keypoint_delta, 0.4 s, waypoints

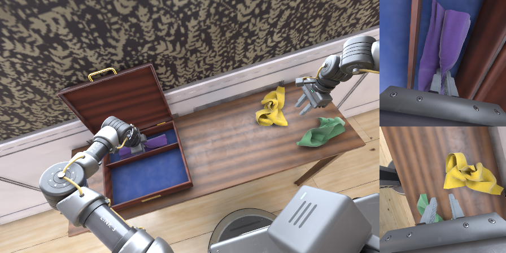R 343 747 472, -27 96 -7, -17 2 98, 30. L -356 858 408, -6 97 24, -28 -25 93, 9. Base. Camera 883, -13 86 49, 99 15 0

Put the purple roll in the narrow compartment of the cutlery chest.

R500500500 L499498501494494523508507477
